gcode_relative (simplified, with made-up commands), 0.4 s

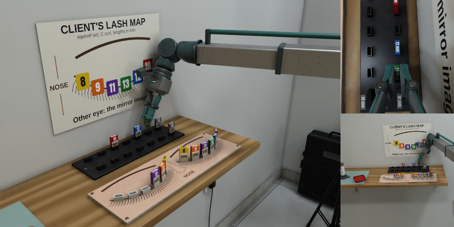R 924 399 72, 0 50 -87, 100 0 0, 8. Camera 215 1049 461, 63 -68 -37, -73 -68 -1

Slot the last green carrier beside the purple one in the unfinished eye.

G91 G1 X-47.8 Y48.1 Z56.1 A0.0 B-0.1 C-1.8 S0.1
